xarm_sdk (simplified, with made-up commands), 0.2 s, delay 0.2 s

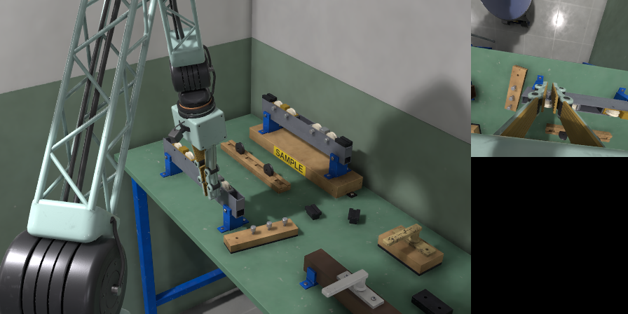R 645 346 115, 13 -3 -99, 21 98 0, 11. Base. Camera -284 -630 991, 62 60 -50, 69 -72 0
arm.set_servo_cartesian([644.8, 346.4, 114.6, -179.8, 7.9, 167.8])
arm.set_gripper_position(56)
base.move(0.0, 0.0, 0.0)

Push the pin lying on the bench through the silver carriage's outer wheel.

arm.set_servo_cartesian([658.4, 343.7, 114.7, -179.9, 8.8, 167.7])
arm.set_gripper_position(0)
base.move(0.1, 0.0, 0.0)
